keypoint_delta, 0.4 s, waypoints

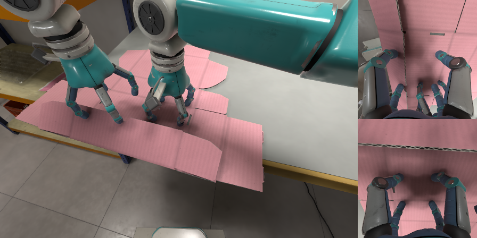R -21 299 274, 0 100 1, -51 -1 86, 77, tips 0 -44 123, 45 0 123, 0 46 124, -47 0 123. L -149 256 257, 9 99 6, -51 -1 86, 95, tips 0 54 123, 57 0 123, 0 -54 123, -55 0 123. Base. Head 1 51. Camera 1094, 0 78 63, 100 0 0

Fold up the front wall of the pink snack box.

R502515500505500494499502501t500499500i505500501m500503501r506500501 L480479432513477539509507550t500500500i495500501m500504501r500500500 B500500500
